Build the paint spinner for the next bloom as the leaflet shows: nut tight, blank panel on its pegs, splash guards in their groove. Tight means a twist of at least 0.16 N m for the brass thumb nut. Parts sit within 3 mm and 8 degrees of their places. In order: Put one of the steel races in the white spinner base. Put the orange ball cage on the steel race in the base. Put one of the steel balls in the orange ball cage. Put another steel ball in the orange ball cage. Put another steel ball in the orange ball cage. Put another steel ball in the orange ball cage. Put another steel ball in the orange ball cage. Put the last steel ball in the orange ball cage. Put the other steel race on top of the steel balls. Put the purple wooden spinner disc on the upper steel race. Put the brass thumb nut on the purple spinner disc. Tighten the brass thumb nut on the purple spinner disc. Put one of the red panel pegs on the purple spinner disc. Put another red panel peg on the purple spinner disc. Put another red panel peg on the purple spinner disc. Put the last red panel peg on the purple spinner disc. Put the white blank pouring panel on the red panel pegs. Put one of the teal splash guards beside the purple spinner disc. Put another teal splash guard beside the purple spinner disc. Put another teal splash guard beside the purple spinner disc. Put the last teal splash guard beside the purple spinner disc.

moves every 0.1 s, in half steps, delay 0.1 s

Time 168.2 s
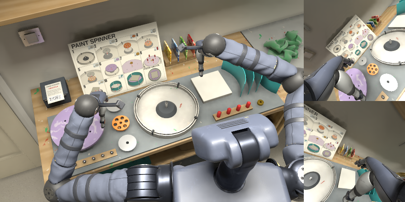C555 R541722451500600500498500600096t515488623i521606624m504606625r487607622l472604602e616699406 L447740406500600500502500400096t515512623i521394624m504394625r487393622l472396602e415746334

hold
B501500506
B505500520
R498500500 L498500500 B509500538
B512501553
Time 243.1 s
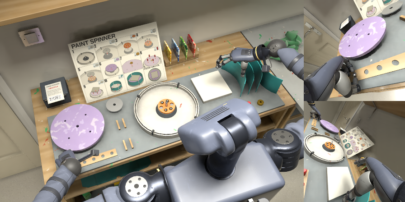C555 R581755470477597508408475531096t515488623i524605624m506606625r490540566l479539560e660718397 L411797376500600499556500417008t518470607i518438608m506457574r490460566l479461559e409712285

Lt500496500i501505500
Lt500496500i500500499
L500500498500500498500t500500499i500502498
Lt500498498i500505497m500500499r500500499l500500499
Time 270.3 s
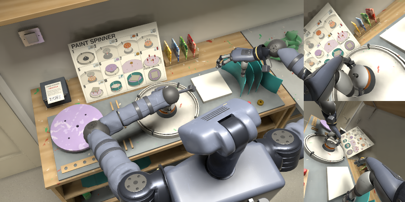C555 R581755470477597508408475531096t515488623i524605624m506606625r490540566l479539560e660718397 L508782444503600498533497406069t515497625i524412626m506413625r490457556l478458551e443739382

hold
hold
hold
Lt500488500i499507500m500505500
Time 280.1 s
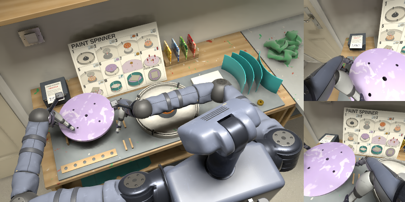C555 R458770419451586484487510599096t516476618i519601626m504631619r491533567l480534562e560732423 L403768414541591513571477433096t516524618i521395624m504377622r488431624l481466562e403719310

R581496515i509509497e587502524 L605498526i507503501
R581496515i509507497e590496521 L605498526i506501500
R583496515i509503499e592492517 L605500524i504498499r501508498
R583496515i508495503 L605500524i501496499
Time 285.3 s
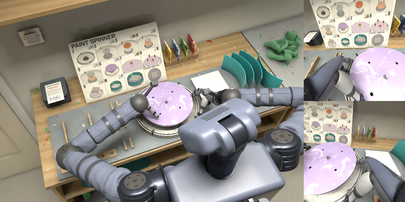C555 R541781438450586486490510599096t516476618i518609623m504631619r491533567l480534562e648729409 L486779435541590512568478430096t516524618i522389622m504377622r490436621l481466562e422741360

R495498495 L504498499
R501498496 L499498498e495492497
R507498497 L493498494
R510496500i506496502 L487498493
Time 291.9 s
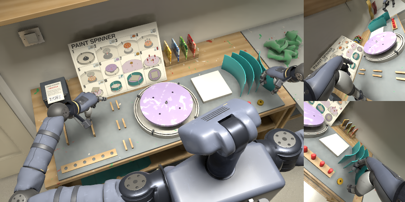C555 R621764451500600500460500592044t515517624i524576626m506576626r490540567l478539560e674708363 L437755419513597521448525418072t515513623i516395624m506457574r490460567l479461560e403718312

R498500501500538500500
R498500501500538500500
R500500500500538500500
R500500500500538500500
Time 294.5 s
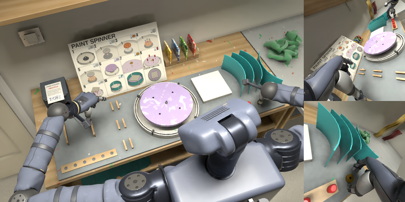C555 R620788452500600500551500586044t515517624i524576626m506576626r490540567l478539560e668715383 L437755419513597521448525418072t515513623i516395624m506457574r490460567l479461560e403718312

R500524500t500505500i500494500
R498518500t500505500i500494500m500494500
R498510500t500504500i500494500m500494500
R500504500t500504500i500494500m500494500
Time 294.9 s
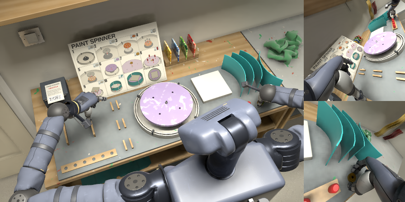C555 R620792452500600500551500586032t515523625i524569626m506570626r490540567l478539560e668716384 L437755419513597521448525418072t515513623i516395624m506457574r490460567l479461560e403718312

Rt500505500i500494500m500494500
Rt500505500i500498500m500497500
Rt500506499i499496499m500497499r500500499l501501499
Rt501512497i499494498m500494497r500500497l501500497
Rt501518495i498491497m499492496
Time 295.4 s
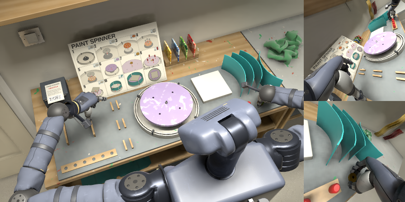C555 R620793452500600500551500586023t515526625i524564626m506565626r490540566l479539560e668716384 L437755419513597521448525418072t515513623i516395624m506457574r490460567l479461560e403718312

Rt501517495r500500497l501500497
R500500500t501519495i499489497m499490497r500500497l501500497
Rr500500497
R500498500r500500497l500500498
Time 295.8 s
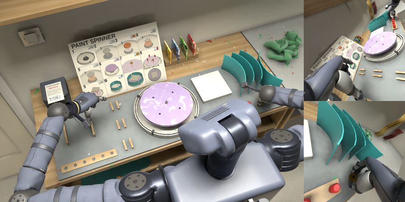C555 R620793452500600500551500586021t515527625i524562626m506564626r490540562l479539556e668716384 L437755419513597521448525418072t515513623i516395624m506457574r490460567l479461560e403718312

R500488500m500490496r500500497l500500498
R500472500
R500446500t502519494i498491497r500501497l500501498
R498422500
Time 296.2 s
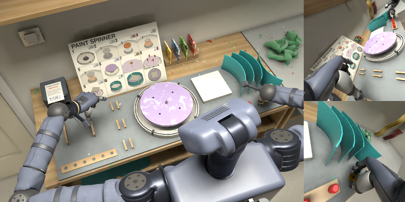C555 R620790452500600500551500586021t515527625i525562626m506563626r490540559l479539554e668715383 L437755419513597521448525418072t515513623i516395624m506457574r490460567l479461560e403718312

R498408500500498500500
R496408499500496500500
R490426500500490500500r500501499l500501499
R478452499500480500500
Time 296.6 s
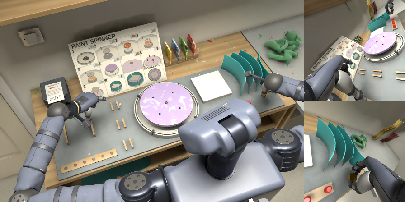C555 R620772452500600500550500587021t515527624i524562626m506563626r490541557l479540552e670712379 L437755419513597521448525418072t515513623i516395624m506457574r490460567l479461560e403718312

R466476498498468500500
R453492497498458500500r499501499l500501499
R441498497500446500500
R433500495500438502500
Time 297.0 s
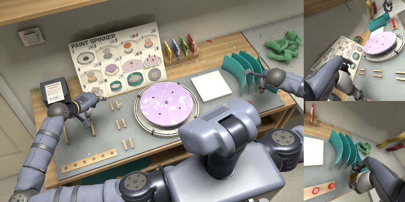C555 R613766452501600500530500595021t515527624i524562626m506563626r490542556l478541551e670711379 L437755419513597521448525418072t515513623i516395624m506457574r490460567l479461560e403718312

R430500494500436502500
R427500495501434502500
R425500495502432500500
R427500495500432500500
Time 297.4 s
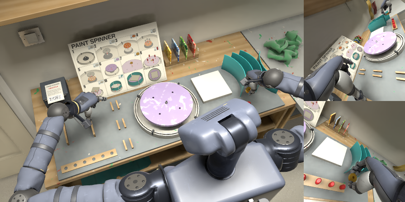C555 R598766450500600500483500599021t515527624i524562626m506563626r490542556l478542551e669712381 L437755419513597521448525418072t515513623i516395624m506457574r490460567l479461560e403718312

R425500495500432502500e485504538
R427500495500434502500e480502543
R427498495500434500500e477506548
R428500493500432500500e469506554
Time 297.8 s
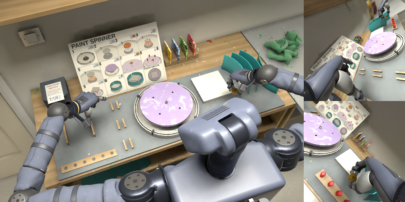C555 R582766449500600500438500578021t515527624i524562626m506563626r490542556l478542551e666713388 L437755419513597521448525418072t515513623i516395624m506457574r490460567l479461560e403717312

R427500495500432502500e465508555
R427500495500434502500
R428500493500434500500
R427500495502432500500
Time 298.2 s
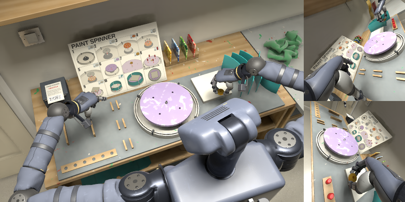C555 R566766448500600499408500539021t515527624i524562626m506563626r490542556l478542551e658715401 L437755419513597521448525418072t515513623i516395624m506457574r490460567l479461560e403718312

R427500495501432502500
R427500495500432502500
R425498495500432500500e415512565
R425498495500434500500e408508561
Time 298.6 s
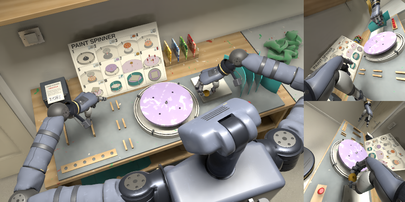C555 R549766447500600499401500484021t515527624i524562626m506563626r490542556l478542551e639720418 L437755419513597521448525418072t515513623i516395624m506457574r490460567l479461560e403718312

R427498495502434500500e401510555
R428500493502432500500e394506549
R428500493500434500500
R429500496500436500500
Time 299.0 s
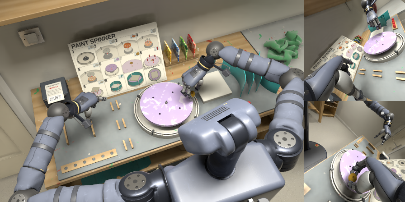C555 R533766446500600500421500438021t515527624i524562626m506563626r490542556l478542551e616721429 L437755419513597521448525418072t515513623i516395624m506457574r490460567l479461560e403718312

R433498495500438500500
R438498494502444500500
R446500496502450500500
R453500497500456500500
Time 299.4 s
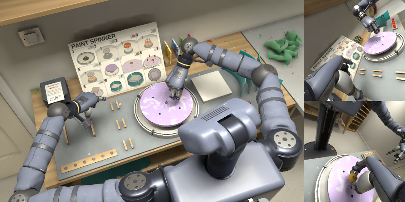C555 R519766445500600500455500411021t515527624i524562626m506563626r490542556l478542551e593721432 L437755419513597521448525418072t515513623i516395624m506457574r490460567l479461560e403718312

R460500497500464500500
R466502496502470500500e437486496
R476512498502478500500t503519495i498490497r500501500
R486520499502484499500
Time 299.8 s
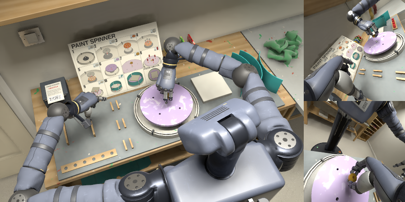C555 R511766444500600500480500402021t515527624i524562626m506563626r490542556l478542551e579720431 L437755419513597521448525418072t515513623i516395624m506457574r490460567l479461560e403718312

R494524499500492498500
R498520500
R500514500
R500506500
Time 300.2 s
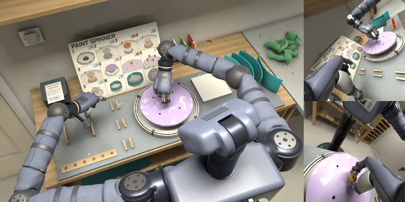C555 R509771444500600500485500401021t516527625i524562626m506563626r490543556l478542551e576722430 L437755419513597521448525418072t515513623i516395624m506457574r490460567l479461560e403718312

R500502500
R500502500
hold
hold
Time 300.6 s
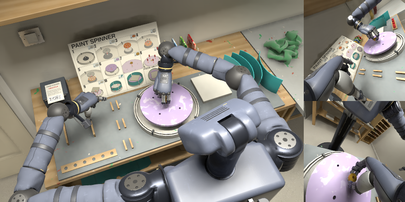C555 R509772444500600500485500401021t516527625i524562626m506563626r490543556l478542551e576722430 L437755419513597521448525418072t515513623i516395624m506457574r490460567l479461560e403718312

hold
R500500500
R500504500
R500506500
R500506500
R500504500
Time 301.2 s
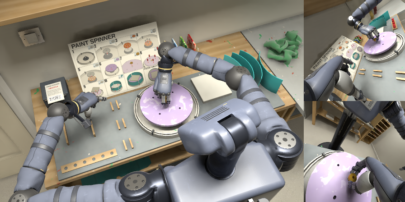C555 R509773444500600500485500401021t516527625i524562626m506563626r490543556l478542551e576722430 L437755419513597521448525418072t515513623i516395624m506457574r490460567l479461560e403718312

R500506498
R500506498
R502506500
R502506500
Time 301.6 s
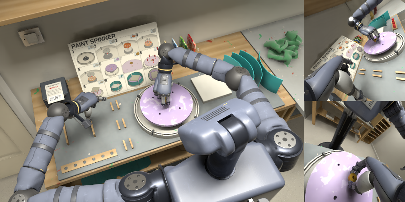C555 R509774444500600500485500401021t516527625i524562626m506563626r490543556l478542551e576723430 L437755419513597521448525418072t515513623i516395624m506457574r490460567l479461560e403718312

R500506500
R500504500
hold
Rt501519494m500491496
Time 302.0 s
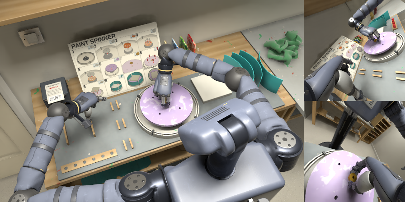C555 R509775444500600500485500401021t516527625i524562626m506563626r490543556l478542551e576724430 L437755419513597521448525418072t515513623i516395624m506457574r490460567l479461560e403718312

R500500500
hold
R500500500500522500500t501518495
R500500500500564500500e570510508
R500502500500596500500t501517496i498491497m500492497
R500502500500606502500e608508504
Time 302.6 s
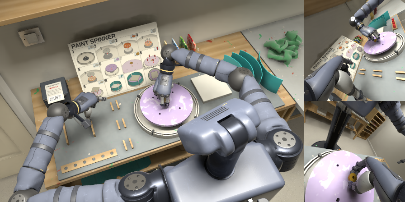C555 R509775444501600500456501410021t515527625i524562626m506563626r490543556l478542551e588725431 L437755419513597521448525418072t515513623i516395624m506457574r490460567l479461560e403718312

R500500500501606502500
R500500502502604500500t502517495
R500502502500596502500e571480494
R500500502500586502500
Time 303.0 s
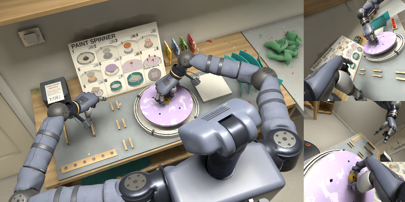C555 R509775444501600501409501458021t514527625i524561626m507564626r490543556l478542551e603725431 L437755418513597521448525418072t515513623i516395624m506457574r490460567l479461560e403718312

R500500502500580502500
R500502502500578500500e521488497
R500502502500578500500
R500502502500580500500t503516496
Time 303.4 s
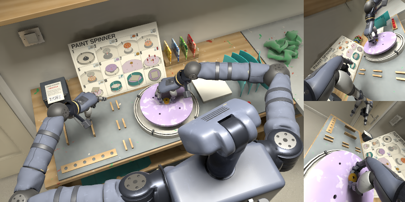C555 R509775444500600500403500524021t514527624i524561626m507564626r490543556l478542551e611720430 L437755418513597521448525418072t515513623i516395624m506457574r490460567l479461560e403718312

R500502502500586500500
R501502502500592500500
R501500502500600500500
R501502502500604500500e422518507
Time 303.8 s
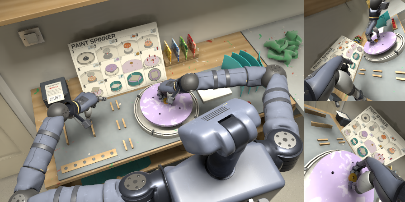C555 R509775444500600500437500577021t515527625i524562626m507564626r490543556l478542551e604723431 L437755418513597521448525418072t515513623i516395624m506457574r490460567l479461560e403718312

R501502502500606500500
R502500500500608498500e404518498
R502502500499608498500e399502495
R502502500499606498500e400466495
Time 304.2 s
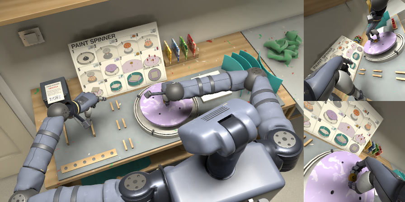C555 R509775444499600500500500600021t515526625i524562626m507563626r490543556l478542551e590726431 L437755418513597521448525418072t515513623i516395624m506457574r490460567l479461560e403718312

R502502499499606498500e407444493
R502502499499606498500e415440486
R502502499500606498500e420442481
R502500499500604500500e433456480
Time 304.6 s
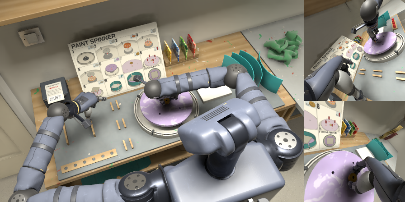C555 R509776445500600500577500563021t515526625i524561626m507563625r490543556l478542551e566714428 L437755419513597521448525418072t515513623i516395624m506457574r490460567l479461560e403717312

R500500498500580500500
R500500498500546500500
R500500498500524500500
R500500498500518502500e492502498
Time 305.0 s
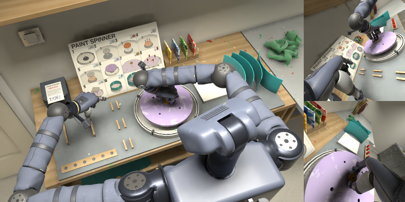C555 R509775444500600500598500520021t515526625i524561626m507563626r490543556l478542551e560713426 L437755419513597521448525418072t515513623i516395624m506457574r490460567l479461560e403717312

R500500498500518502500
R500500500500518500500e493492496
R500500500498518500500
R499502496498516500500e489486495
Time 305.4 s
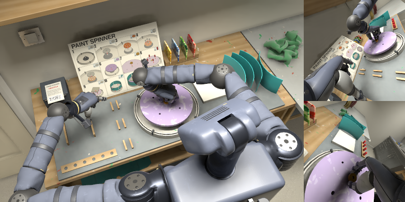C555 R509775445500600500600500505021t515526625i524561626m507563626r490543556l478542551e558712425 L437755419513597521448525418072t515513623i516395624m506457574r490460567l479461560e403718312

R498504491498514500500e473442485 Le500498500
R501502496500518500500e463410475
R500500500500520500500e467436474
R500500500500516500500e479470483
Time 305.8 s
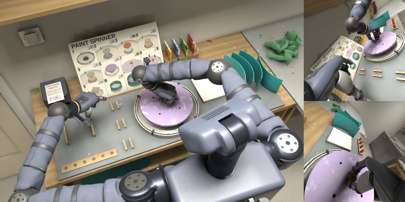C555 R509776444500600500600500494021t516526625i524562626m507563625r490543556l478542551e554702422 L437755419513597521448525418072t515513623i516395624m506457574r490460567l479461560e403717312

R500500500500508502500
hold
hold
hold
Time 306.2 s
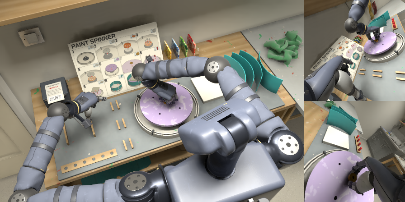C555 R509776444500600500599500486021t516526625i524562626m507563625r490543556l478542551e551698420 L437755419513597521448525418072t515513623i516395624m506457574r490460567l479461560e403717312

Rt501510498i499495499m500496499
R500498500t500502500i500499500m500499500
R500500500t500499500i500501500m500501500
R500502498500494500500t500498500i500502500m500502500
R499502498500458500500t500497499i500504499m500503499e518508512
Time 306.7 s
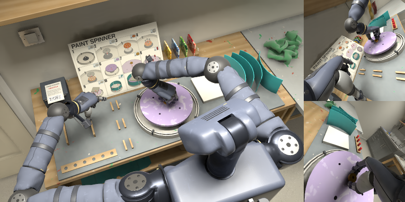C555 R509775444500600500599500487024t516525625i524563626m507564626r490543556l478542551e551698420 L437755419513597521448525418072t515513623i516395624m506457574r490460567l479461560e403717312

R499502498500418500500t500494499i500509499m500507499r500499501l500499501e541518526
R499502498500398500500t500493499i500511499m500508499r500500503l501497503e558526532
R500498500502394500500t500497500i499508500r500499504l500499504e559510528
R502498500502394500500t499500500i499503500r500497504l501499503
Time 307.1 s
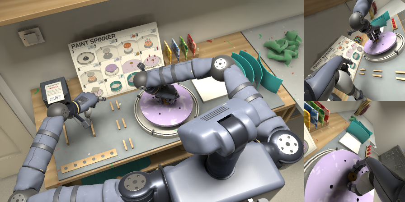C555 R509776444500600499589500545039t516519624i524573625m507572625r490542558l478540552e562701426 L437755419513597521448525418072t515513623i516395624m506457574r490460567l479461560e403717312

R500498500501394502500i500499500r500498506l501500506
R500500500500396500500e567464513
R502500500500396500500t500501500r500500504
R502500500500396500500r500500502e582470509
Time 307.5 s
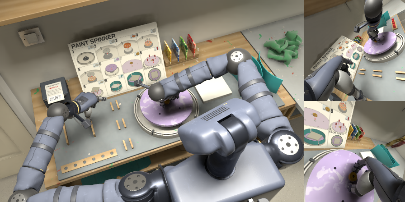C555 R509776444500600500531500595039t515519624i524574625m507573625r490540564l479539558e576695429 L437755418513597521448525418072t515513623i516395624m506457574r490460567l479461560e403717312

R504500501500394500500
R501498502500394502500e592486503
R501500502500396502500
R501500502500402502500e569490495
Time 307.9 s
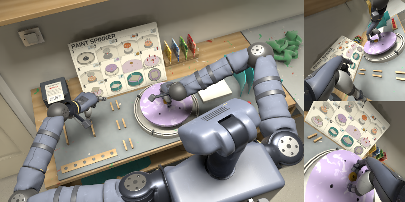C555 R509776444500600500455500589038t515520624i524573625m507574625r490540566l479540559e595691430 L437755419513597521448525418072t515513623i516395624m506457574r490460567l479461560e403718312

R501500502498410500500
R501498502498424501500
R500500502500442502500e504474493
R499500504500452502500e497482495
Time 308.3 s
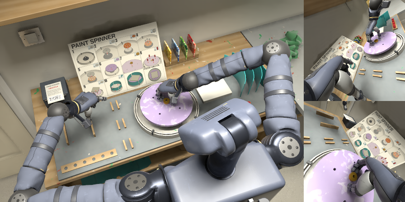C555 R509776443501600500414501550038t515520624i524573625m507574625r490540566l479540559e601688429 L437755419513597521448525418072t515513623i516395624m506457574r490460567l479461560e403717312

R499498506500456502500e514518503
R499498506500456502500e532560512
R501500502500450500500
R504502501500444500500
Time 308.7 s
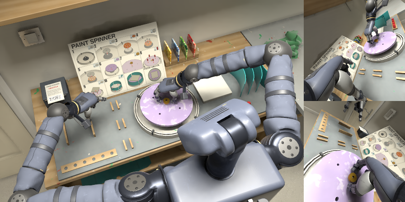C555 R509775444500600500402500519038t515520624i524573625m507574625r490540566l479540559e603692430 L437755418513597521448525418072t515513623i516395624m506457574r490460567l479461560e403718312

R502500500500440500500
R498500500500434500500
R498500500500418500500e464560506
R500502500500404500500
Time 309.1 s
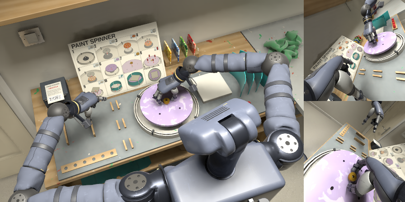C555 R509776444501600500405500468038t515520624i524573625m507574625r490540566l479540559e603711432 L437755419513597521448525418072t515513623i516395624m506457574r490460567l479461560e403717312

R498500500500396502500e413530504
R498500500500394500500
R498500500502392500500
R498502500502392499500e381504483
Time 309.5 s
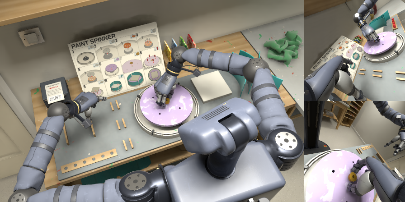C555 R509775444499600499453499412038t515520624i524573625m507574625r490540566l479540559e583716432 L437755419513597521448525418072t515513623i516395624m506457574r490460567l479461560e403717312

R498502500502394499500
R498498500502406499500
R500500500502446499500
R501500502503482497500
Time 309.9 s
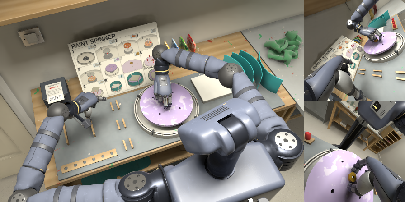C555 R508776444499600499522499402038t515520624i524573625m507574625r490540566l479540559e564716427 L437755419513597521448525418072t515513623i516395624m506457574r490460567l479461560e403717312

hold
hold
hold
R500500500500502500500t500501500i500499500m499499500
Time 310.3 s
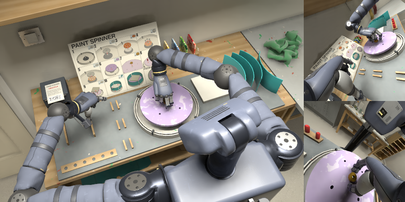C555 R509776444500600500524500403038t515520624i524573625m507574625r490540566l479540559e563716427 L437755419513597521448525418072t515513623i516395624m506457574r490460567l479461560e403717312

R500500500500506500500t500504500i500496500m499496500
R500500500500508500500
R500500500502508500500t500504500i500496500m500496500
R502500500500510500500t500503500i500496500m500496500
